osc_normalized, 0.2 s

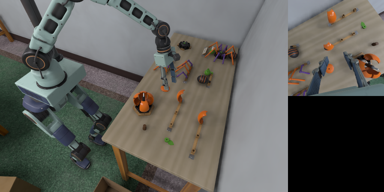R 584 259 945, 32 -8 -94, -23 -97 1, 61. Base. Camera 720 -367 1569, -27 59 -76, 90 43 1

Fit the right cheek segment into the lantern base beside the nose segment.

[0.149, 0.049, -0.055, -0.004, 0.003, 0.223, 0.11, 0.000, 0.000, 0.000]
